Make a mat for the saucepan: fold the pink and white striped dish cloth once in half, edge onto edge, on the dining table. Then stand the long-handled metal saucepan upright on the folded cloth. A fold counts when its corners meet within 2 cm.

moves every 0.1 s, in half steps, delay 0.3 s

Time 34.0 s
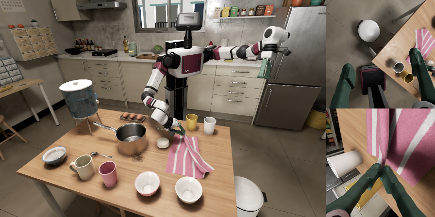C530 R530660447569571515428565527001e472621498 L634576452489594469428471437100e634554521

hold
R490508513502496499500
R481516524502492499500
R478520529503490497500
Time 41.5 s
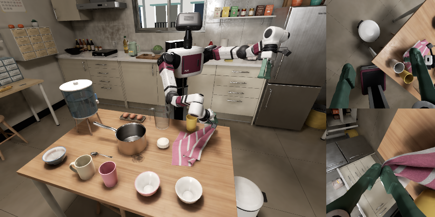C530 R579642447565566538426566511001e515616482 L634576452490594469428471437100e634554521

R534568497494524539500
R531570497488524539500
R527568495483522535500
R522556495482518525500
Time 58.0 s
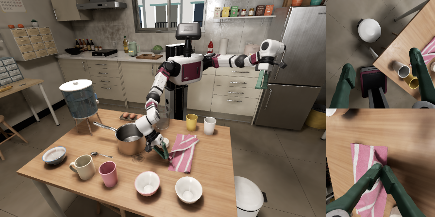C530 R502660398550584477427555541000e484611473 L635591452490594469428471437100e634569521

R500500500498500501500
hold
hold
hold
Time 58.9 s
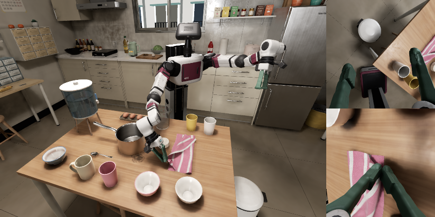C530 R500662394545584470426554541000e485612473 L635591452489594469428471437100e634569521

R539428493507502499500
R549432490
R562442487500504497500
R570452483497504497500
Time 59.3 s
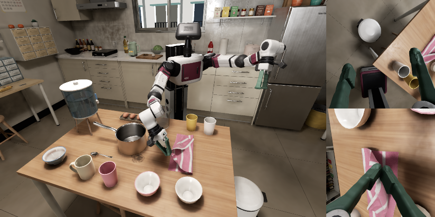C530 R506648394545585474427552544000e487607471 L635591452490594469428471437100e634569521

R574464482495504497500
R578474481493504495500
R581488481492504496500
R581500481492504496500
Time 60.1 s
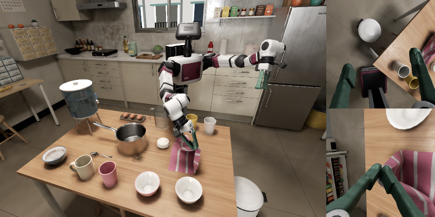C530 R535634387547582467432558545000e506602466 L635591452490594469428471437100e634569521

R547538487487508498500
R533526493490506498500
R516514497
hold
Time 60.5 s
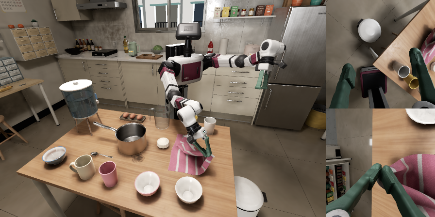C530 R552643382546577456436564543000e517606468 L635591452490594469428471437100e634569521

hold
hold
hold
R514514498496508495500
R530526495491516492500
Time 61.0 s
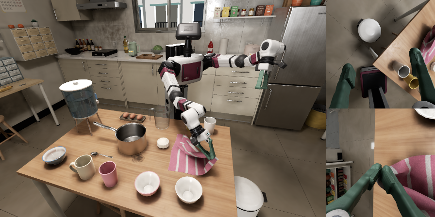C530 R555646382546575452437565542000e520608469 L635591452490594469428471437100e634569521

R542538494486522486500
R547542494485526482500
R543550501486526480500
R535550504489524483500
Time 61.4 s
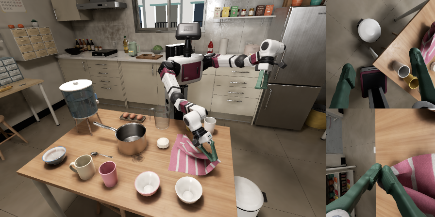C530 R559650381545571445444570544000e522611471 L634591452490594469428471437100e634569521

R524542503492518488500
R515528503495512491500
R507514502
hold
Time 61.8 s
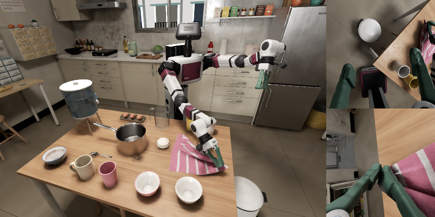C530 R568660381542559432462580546000e528619477 L635591452490594469428471437100e634569521

R497500500
hold
hold
R500500500
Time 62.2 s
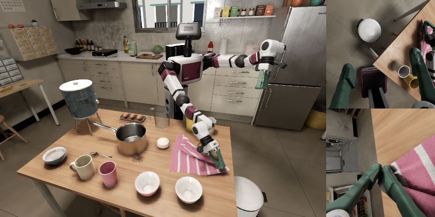C530 R570663381541557429466582546000e531620479 L635591452489594469428471437100e634569521

R500500500500500500520
hold
hold
hold
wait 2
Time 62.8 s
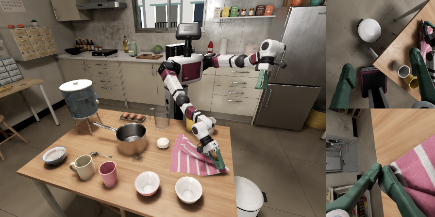C530 R569663381541557429466582546000e531619479 L635591452489594469428471437100e634569521

hold
hold
hold
hold
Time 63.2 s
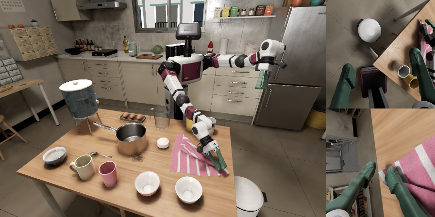C530 R569663381541557429466582546020e531619478 L635591452489594469428471437100e634569521

R500498500
R500490500e500488500 L498490501e500494500
R500476500e500472500 L498476501e500478500
R498460501e498466501 L500460500e499462498
R500450503e495466504 L500450500e497450500
R500448503e497464503 L498448501e497448500
R500454500e498460501 L498452501e500454500
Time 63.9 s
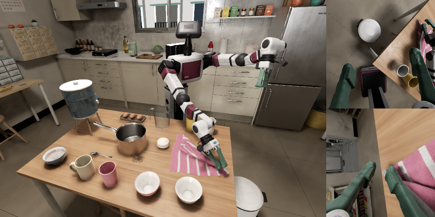C530 R569660381541557429466582546020e531617478 L635587452489594469428471437100e634567521

R500460500e500460500 L500460500e500460500
R500462500e500460500 L502462499e500462500
R500460500e500460500 L502460499e500462500
R500462500e502460499 L500462500e500464500
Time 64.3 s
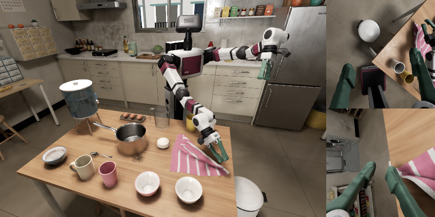C530 R569649381541557429466582546020e530608479 L634576452490594469428471437100e633556521

R500466500e503460500 L498466501e502470499
R500476500e506456498 L498476501e504480499
Re504472499 L500490500
hold
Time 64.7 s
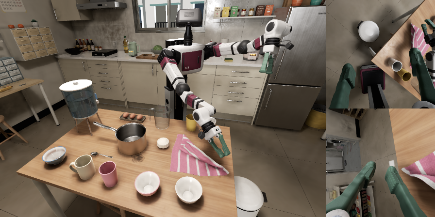C530 R569641381541557429466582546020e530600479 L635569452490594469428471437100e633547521

hold
R500498500
hold
R497498503502502499500
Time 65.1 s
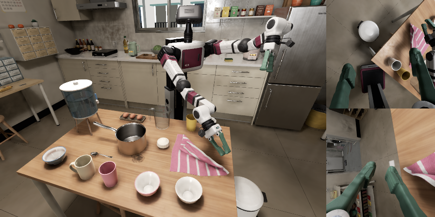C530 R569638381541557429466582546020e531594478 L635566452489594469428471437100e634544521

R495502507509506498500
R492510515517510499504
R485512526527516498500
R476514536534524497507
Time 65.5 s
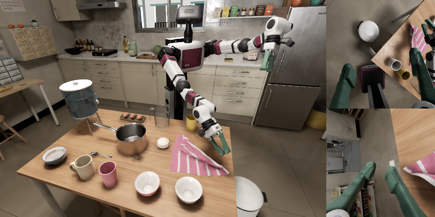C530 R569638382541558429467581548020e531595479 L634566452489594469428471437100e634544521

R468514546537530495500
R464512551540536495504
R462512558540540495500
R462514561539544496504
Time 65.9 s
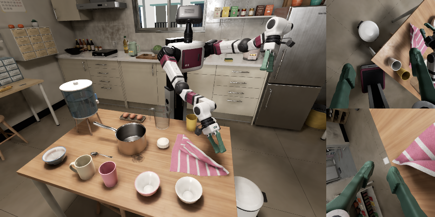C530 R566641387534569437475572565026e529598480 L635566452489594469428471437100e634544521

R461514562536546496500
R462512563533548496503
R463514565533550496500
R463516565533550496503
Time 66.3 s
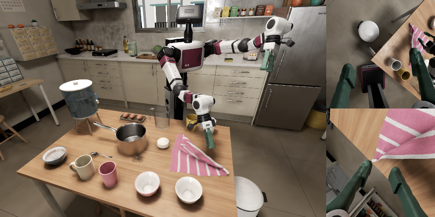C530 R557644400519586453505547588034e526603483 L634566452489594469428471437100e634544521

R462520563530550495500
R462524563530550495500
R464524562531550497500
R465522561530550498500
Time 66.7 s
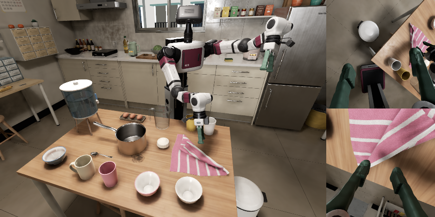C530 R548647415508595470540525588040e524608487 L635566452489594469428471437100e634544521

R468522558526548499500
R470520551523542502500
R477514538518530503500
R487508524511520501500
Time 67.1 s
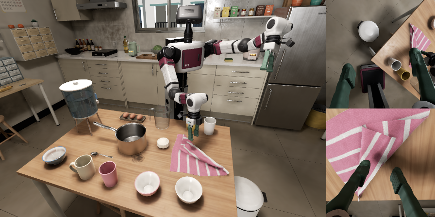C530 R540652428502599489571506570040e519612490 L634566452489594469428471437100e634544521

R495504512506510500500
hold
hold
R500502500502498499493
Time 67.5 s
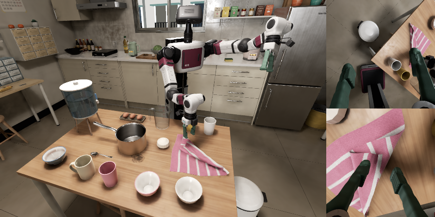C530 R536655435500600499584500554040e516615492 L634566452489594469428471437100e634544521

R497514497508494491500
R496528493513490481486
R496532493515490477500
R496534495513490478500
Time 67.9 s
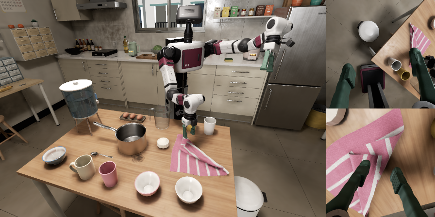C530 R536656436501600501584498554040e516615492 L635566452489594469428471437100e634544521

R499532498508494485500
R503530500503498495500
R505530503
R505528506
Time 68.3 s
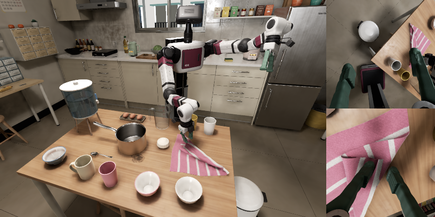C530 R535663434516598512578480559026e511612488 L634566452490594469428471437100e634544521

R503516503
hold
hold
hold
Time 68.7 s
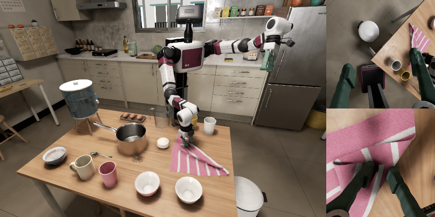C530 R536670435517598513578479559026e512611487 L635566452489594469428471437100e634544521

hold
R501500502500500500490
R503502503500500500490
R503502503500500500490
R503500503
R503498503500500500490
